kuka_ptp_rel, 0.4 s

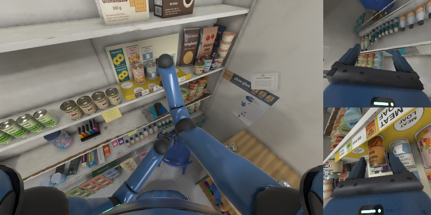R joints -20 53 80 -14 -91 15, 770 -18 485, 70 -1 -72, 1 100 0, 67. L joints -40 -3 110 -15 -66 21, 482 -49 177, 65 -24 -72, 34 94 0, 94. Torso joints 800. Base. Head 0 49. Camera 109 0 903, 66 0 -75, 0 -100 0

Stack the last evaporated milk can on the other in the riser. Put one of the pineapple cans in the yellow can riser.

R: PTP_REL {A1 -1.21, A2 -6.56, A3 19.41, A4 -1.26, A5 -12.61, A6 -2.61}
L: PTP_REL {A1 -0.58, A2 0.86, A3 -0.94, A4 -0.43, A5 -0.09, A6 0.60}
